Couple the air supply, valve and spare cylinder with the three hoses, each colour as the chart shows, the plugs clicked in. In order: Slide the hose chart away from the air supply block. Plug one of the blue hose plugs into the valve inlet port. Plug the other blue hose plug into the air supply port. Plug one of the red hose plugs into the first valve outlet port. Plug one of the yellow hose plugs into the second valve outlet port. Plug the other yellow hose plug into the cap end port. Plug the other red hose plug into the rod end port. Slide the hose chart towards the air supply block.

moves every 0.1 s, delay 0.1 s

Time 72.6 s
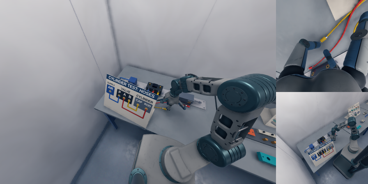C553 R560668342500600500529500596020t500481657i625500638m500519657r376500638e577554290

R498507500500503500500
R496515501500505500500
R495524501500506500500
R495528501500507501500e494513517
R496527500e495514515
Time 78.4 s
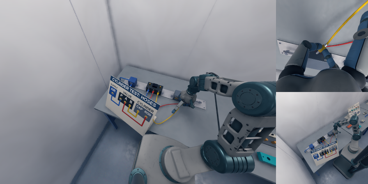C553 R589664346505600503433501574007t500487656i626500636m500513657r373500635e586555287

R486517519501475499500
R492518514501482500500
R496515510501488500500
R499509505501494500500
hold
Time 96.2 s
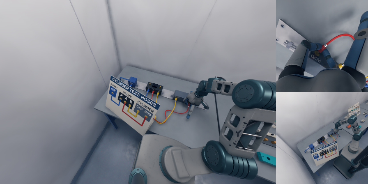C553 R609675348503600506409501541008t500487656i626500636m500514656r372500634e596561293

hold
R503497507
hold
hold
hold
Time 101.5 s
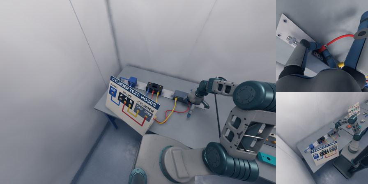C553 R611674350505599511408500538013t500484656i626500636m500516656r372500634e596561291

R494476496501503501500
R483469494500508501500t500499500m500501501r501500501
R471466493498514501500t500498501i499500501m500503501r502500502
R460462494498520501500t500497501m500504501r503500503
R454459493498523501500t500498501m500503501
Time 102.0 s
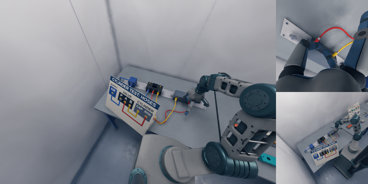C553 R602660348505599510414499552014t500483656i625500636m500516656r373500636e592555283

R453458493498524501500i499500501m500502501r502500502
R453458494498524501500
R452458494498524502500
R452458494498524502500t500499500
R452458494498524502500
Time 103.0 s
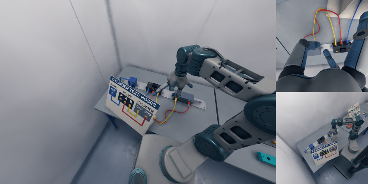C553 R552617340505600502483499599019t500481657i624500638m500519657r376500638e580548274

R443481478499515501500
R443486475499514501500e481501511
R443491473499512501500
R443497472500512501500
R444506474500511501500
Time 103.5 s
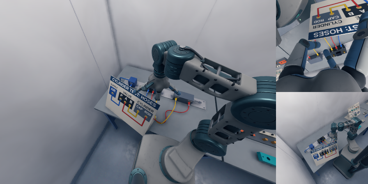C553 R523610328504600500509499600019t500481657i624500638m500519657r376500638e572548279

R445517476499510501500
R449527478500509501500
R452535483500508502500e470524498
R454541489500506502500e475518507
R458545492500504502500e476511516
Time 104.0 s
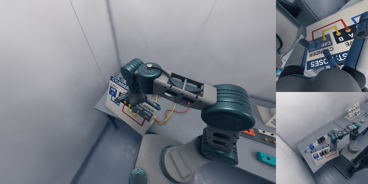C553 R496623317505600500527499596019t500481657i624500638m500519657r376500638e556556280

R461547494500503503500e475506520
R463548495499503503500e472505522
R465548497e469509520
R465549499
R466551501500500502500
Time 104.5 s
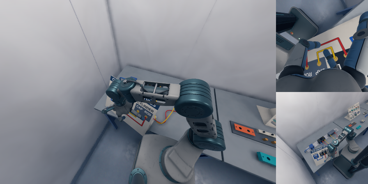C553 R476647314503600499532500595019t500481657i624500638m500519657r376500638e541561290

R466552502
R468553503501499502500
R471552504
R478544503
R484533503500499502500
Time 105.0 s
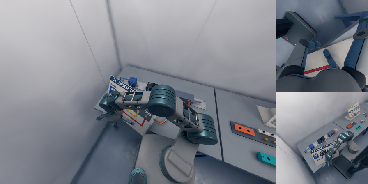C553 R460674315502600500532499595019t500481657i624500638m500519657r376500638e522575296

R492518502
hold
hold
hold
hold
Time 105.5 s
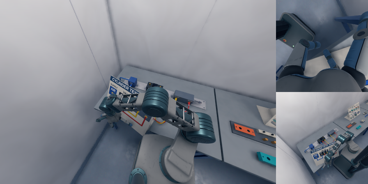C553 R456680315501600500531500595019t500481657i624500638m500519657r376500638e516580298

R504500506
R508499513500500501500
R509499518500499501500
R507500520500497501500
R504501520500496500500
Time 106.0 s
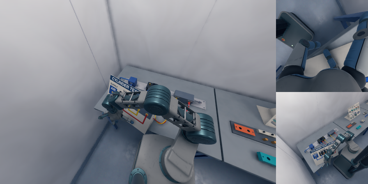C553 R459680321500600500530500595019t500481657i624500638m500519657r376500638e518579300

R503501521500496500500e503505509
R503500521500497500500e503505509
R503500521500497500500e503506509
R503500521500496500500e501505510
R503500521500496500500
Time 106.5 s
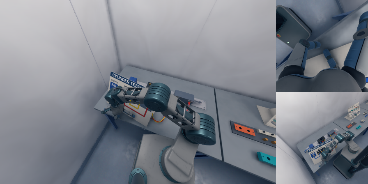C553 R461680331500600500524500597019t500481657i624500638m500519657r375500637e519581305

R503500520501496501500
R503500520501497501500
R503500520500497500500
R503501518500497500500
R502501511m500501500
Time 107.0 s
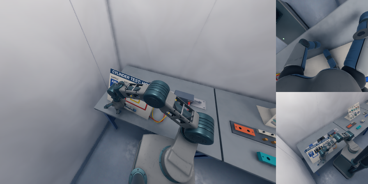C553 R462680342500600500518500598019t500481657i624500638m500519657r375500637e520583310

hold
R500500501
hold
Rr502500501
hold
R499500499r502500502
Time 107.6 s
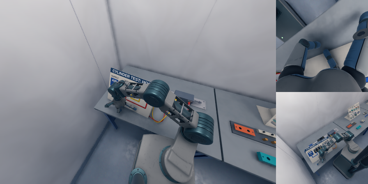C553 R463680344500600501517499598019t500481657i624500638m500519657r375500637e520584312

R499500497r501500501
R498500495
R498500494500499500500
R498500494
R498500495
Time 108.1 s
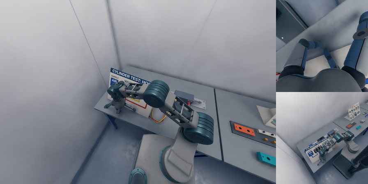C553 R462680342500600501517500599020t500481657i624500638m500520657r376500638e519583311

R498500494
R497500493
R497500493
R497500493
R497500492
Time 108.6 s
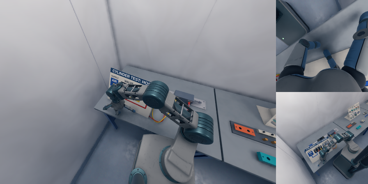C553 R461680339500600501517499599020t500481657i624500638m500520657r376500638e519583309

R497500491
R496497490
R496494489
R495486489
R496477489
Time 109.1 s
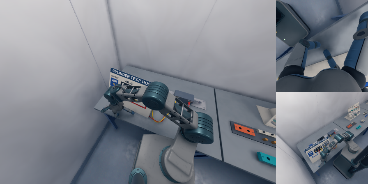C553 R459679334500600501516499599020t500481657i624500638m500520657r376500638e518582307

R496464490
R497453491
R497447493e509483493
R498446496
R499448498
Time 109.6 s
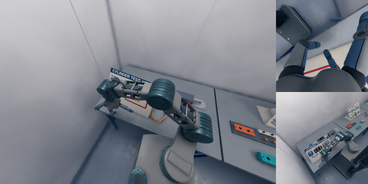C553 R457659329499600501516499599020t500481657i624500638m500520657r376500638e521573303

R500453500
R500470500
R500487501
hold
hold
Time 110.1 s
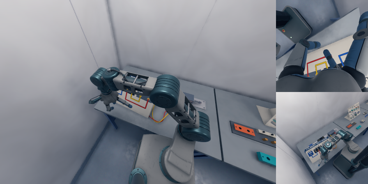C553 R457640329500600501516500599020t500481657i624500638m500520657r376500638e524568302

hold
hold
hold
hold
hold
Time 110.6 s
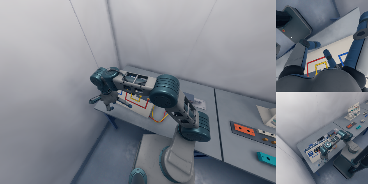C553 R457640329500600500516500599020t500481657i624500638m500520657r376500638e523568302

hold
hold
hold
hold
hold
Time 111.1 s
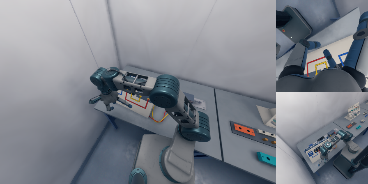C553 R457640329500600501516500599020t500481657i624500638m500520657r376500638e523568302

done
